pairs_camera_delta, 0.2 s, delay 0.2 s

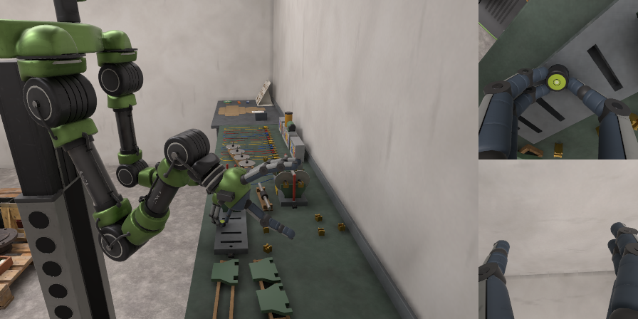R 95 76 620, 91 14 -39, 0 -94 -35, 126, tips 0 -75 146, 12 74 147, -12 74 147. L -67 251 1327, 0 94 33, 71 -23 67, 21, tips 0 19 145, 12 -21 147, -12 -17 146. Base. Camera 1600, -2 -94 -35

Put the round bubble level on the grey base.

R: position x=+0 y=+0 z=+0 index index_x=+0 index_y=+0 index_z=+0 middle middle_x=+0 middle_y=+0 middle_z=+0 | L: position x=+0 y=+8 z=+3 rotation rx=+0.0 ry=+0.1 rz=-0.2 grip=-15 thumb thumb_x=+0 thumb_y=-9 thumb_z=-3 index index_x=+0 index_y=+10 index_z=-3 middle middle_x=+0 middle_y=+4 middle_z=-1 | base forward=+0 left=+0 turn_left=+0.0
